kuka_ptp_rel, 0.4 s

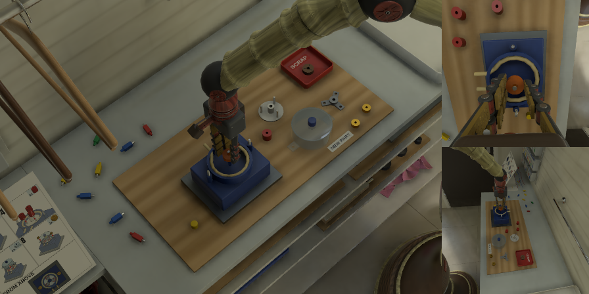R joints -32 43 24 72 -1 41 132, 613 361 148, 0 -1 -100, -99 16 0, 29. Torso joints 327. Camera -20 1000 1563, 39 -38 -84, -76 -64 -7

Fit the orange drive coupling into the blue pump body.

PTP_REL {A1 -0.01, A2 0.78, A3 0.25, A4 -0.38, A5 -0.01, A6 -0.65, A7 0.02}
GRIP(23.2)
